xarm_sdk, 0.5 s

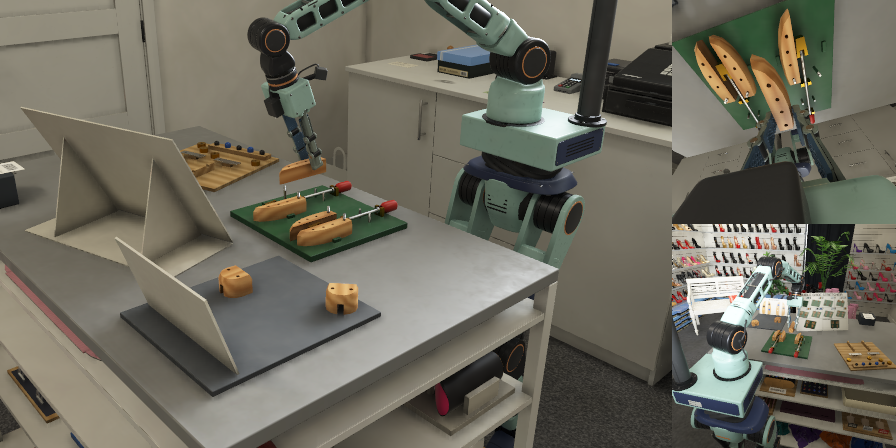R 549 -156 150, -34 2 -94, -4 -100 -1, 30. Base. Camera 1481 987 638, -61 -69 -40, -75 66 1
arm.set_servo_cartesian([548.7, -155.7, 150.3, -179.7, 20.0, -2.3])
arm.set_gripper_position(184)
base.move(0.0, 0.0, 0.0)

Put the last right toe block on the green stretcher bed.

arm.set_servo_cartesian([548.8, -154.8, 150.9, -179.8, 19.9, -2.3])
arm.set_gripper_position(128)
base.move(2.1, -61.5, -0.1)
